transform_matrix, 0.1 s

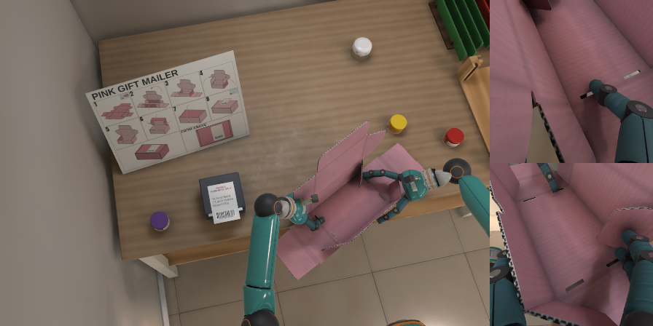R 513 -181 844, 14 85 -50, 99 -15 1, 123, tips 0 -72 146, 12 70 147, -12 65 147. L 538 -6 837, -9 -68 -73, -99 14 -1, 48, tips 0 32 145, 12 -34 147, -12 -33 147. Base. Camera 308 310 2146, 32 -12 -94, -35 -94 0
right matrix: 0.072 0.988 0.137 0.513 0.497 -0.155 0.854 -0.181 0.865 0.007 -0.502 0.844; gripper: 0.123; thumb: 0.000 -0.072 0.146; index: 0.012 0.070 0.147; middle: -0.012 0.065 0.147
left matrix: -0.108 -0.990 -0.091 0.538 -0.718 0.141 -0.681 -0.006 0.687 -0.009 -0.726 0.837; gripper: 0.048; thumb: 0.000 0.032 0.145; index: 0.012 -0.034 0.147; middle: -0.012 -0.033 0.147
base: 0.000 0.000 0.000

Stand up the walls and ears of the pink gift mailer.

right matrix: 0.072 0.988 0.134 0.514 0.497 -0.152 0.854 -0.181 0.865 0.006 -0.502 0.844; index: 0.012 0.071 0.147; middle: -0.012 0.065 0.146
left matrix: -0.120 -0.988 -0.097 0.534 -0.735 0.154 -0.661 0.008 0.668 -0.008 -0.744 0.830; gripper: 0.052; thumb: 0.000 0.039 0.146; index: 0.012 -0.030 0.146
